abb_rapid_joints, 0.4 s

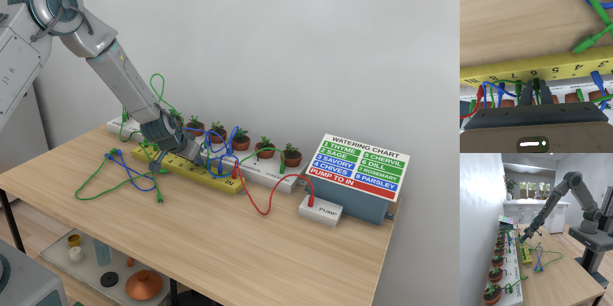R joints -8 45 -15 109 -31 -16 38, 688 -48 49, 65 -4 -76, 7 100 1, 15. Torso joints 427. Base. Camera -76 -588 625, 75 42 -51, 51 -86 4
MoveAbsJ [-7.5,45.3,-15.5,108.8,-30.9,-16.0,37.8], vmax, fine, tool0;
g_MoveTo 14.9;
Set_torso [426.8];
Set_base [0.0,0.0,0.0];

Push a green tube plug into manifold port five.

MoveAbsJ [-7.6,44.2,-15.6,109.8,-30.9,-16.0,37.6], vmax, fine, tool0;
g_MoveTo 22.7;
